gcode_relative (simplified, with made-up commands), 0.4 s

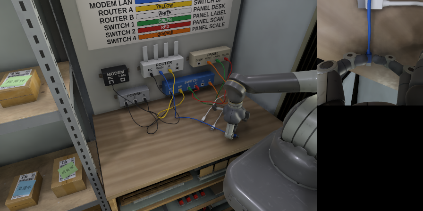R 388 -235 15, -7 -9 -99, 37 -93 6, 10, tips 0 -17 157, 30 120 161, 0 16 160, -30 118 163. Base. Camera 2 438 711, 68 -44 -59, -56 -82 -4

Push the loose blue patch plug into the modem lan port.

G91 G1 X0.4 Y1.4 Z-7.9 A-1.7 B1.2 C0.5 S12.1
M100 (thumb) 0.0 -0.6 1.3
M100 (index) 0.0 2.0 -1.6
M100 (ring) 0.0 1.1 -1.4
